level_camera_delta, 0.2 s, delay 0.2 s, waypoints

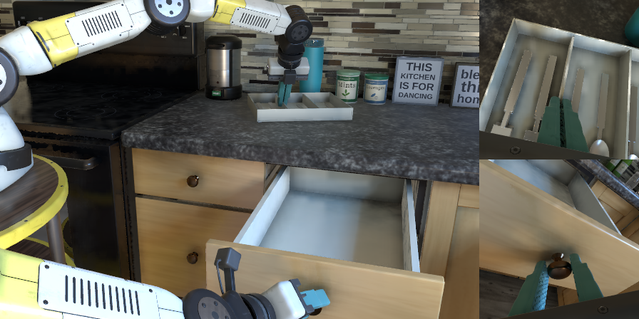R 110 441 597, 60 37 71, 68 -71 -20, 31. L 129 295 1371, -5 87 50, 99 0 10, 2. Camera 484, 0 33 94, 100 -1 0

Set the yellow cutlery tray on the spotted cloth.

R500500500500501500469 L499500500500502500528
